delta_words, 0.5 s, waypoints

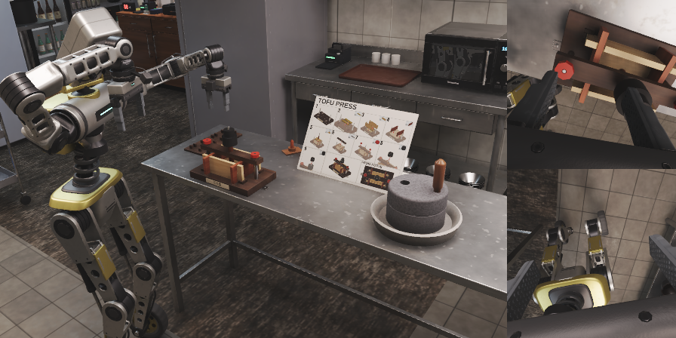R -387 501 1365, 0 100 0, -28 0 -96, 110. L -175 643 1839, 0 100 0, 83 0 -56, 66. Base. Camera 1760, -3 45 89, 100 6 0

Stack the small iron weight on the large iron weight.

done
